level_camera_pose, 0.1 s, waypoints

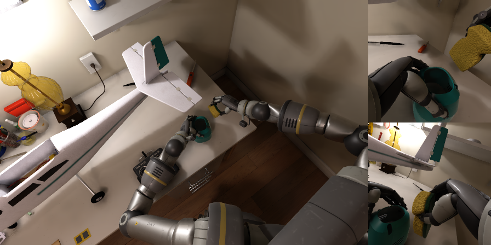R 83 800 411, -58 81 4, -57 -44 69, 29, tips 13 18 104, 18 60 105, 3 59 105, -10 56 103, -23 56 92. L 4 891 370, 71 66 25, 33 0 -94, 81, tips 13 15 101, 17 -89 104, 3 -92 104, -11 -87 102, -24 -85 87. Camera 974, -7 91 40, 100 7 0
R521700353442581504443456569029t500500500i500500500m500500500r500500500l500500500 L501723343571566525533500406081t500500500i500500500m500500500r500500500l500500500

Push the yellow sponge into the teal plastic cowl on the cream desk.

R515697346430571496465470589015t500511497i500494498m500496499r500498500 L502724342571566524532500405078t498493502i500504502m500508501r500502500
